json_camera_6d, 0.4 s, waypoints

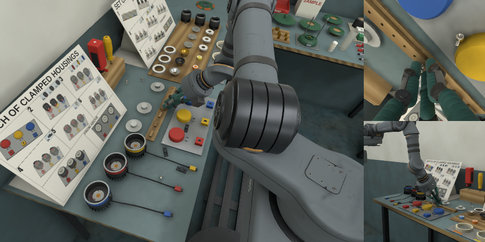R -56 -65 931, -64 34 69, 71 59 38, 11. Base. Camera 1521, 10 -62 -78
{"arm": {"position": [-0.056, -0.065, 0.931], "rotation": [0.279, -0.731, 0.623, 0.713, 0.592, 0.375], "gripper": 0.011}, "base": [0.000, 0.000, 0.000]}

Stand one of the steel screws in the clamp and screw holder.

{"arm": {"position": [-0.056, -0.064, 0.931], "rotation": [0.279, -0.731, 0.623, 0.713, 0.592, 0.375], "gripper": 0.026}, "base": [0.000, 0.000, 0.000]}
